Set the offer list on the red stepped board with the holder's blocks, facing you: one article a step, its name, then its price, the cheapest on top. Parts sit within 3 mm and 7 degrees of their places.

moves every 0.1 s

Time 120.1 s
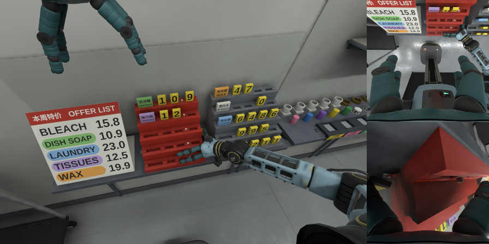C549 R511655349429552548438486423112t519404611i519594613m481594613r481405613e603597276 L467535315500600500598500521111t519566631i519434631m481434631r481566631e425496253 E489549

Rt501501501
hold
hold
Rt500501501
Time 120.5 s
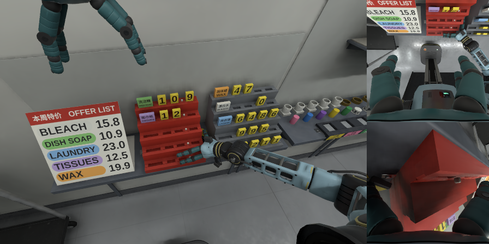C549 R511655348429552548438486423112t519404611i519594613m481594613r481405613e603598275 L467535315500600500598500521111t519566631i519434631m481434631r481566631e425496253 E489549

hold
Rt500502502
hold
Rt500502502
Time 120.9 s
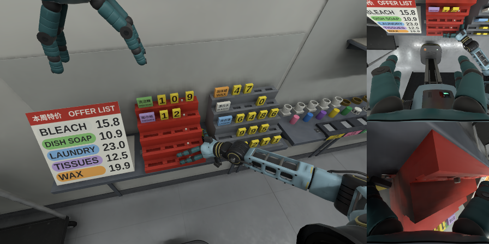C549 R511655348429552548438485423112t519405612i519594613m481594613r481405613e603598275 L467535315500600500598500521111t519566631i519434631m481434631r481566631e425496253 E489549

Rt500502502
Rt500502502
hold
hold
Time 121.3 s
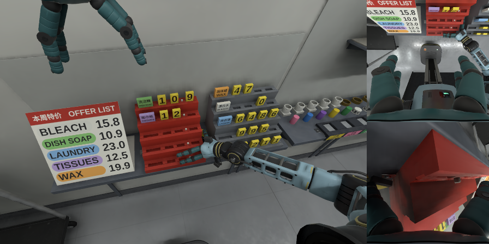C549 R511655348429552548438485423112t518405613i519594613m481594613r481405613e603598275 L467535315500600500598500521111t519566631i519434631m481434631r481566631e425496253 E489549

Rt501502501
R499499498
R499498498
R498496498
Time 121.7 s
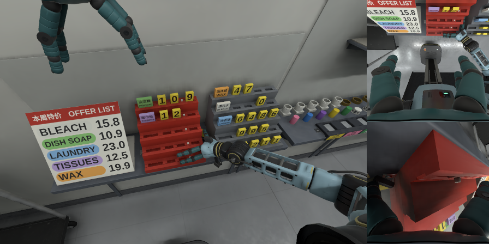C549 R511654348429552548437486423112t519409615i519594613m481594613r481405613e603598275 L467535315500600500598500521111t519566631i519434631m481434631r481566631e425496253 E489549

R497495498499500501500t500498498
R497494499t500497497
R497493501t500496496
R496494502
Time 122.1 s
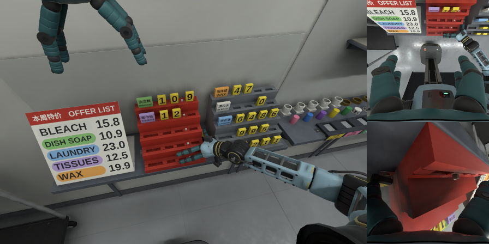C549 R510653348429552547438485423112t519410616i519594613m481594613r481405613e603597275 L467535315500600500598500521111t519566631i519434631m481434631r481566631e425496253 E489549

R495495503t500496497
R494497503
R494498503
R495499502
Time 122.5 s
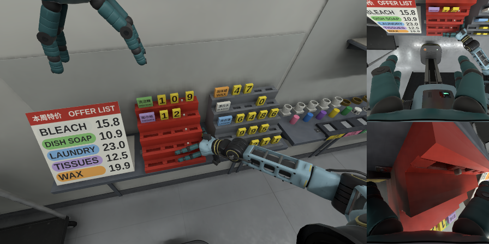C549 R509652349429552547438484423112t519406613i519594613m481594613r481405613e602598276 L467535315500600500598500521111t519566631i519434631m481434631r481566631e425496253 E489549

hold
hold
hold
R500500500
R501500501
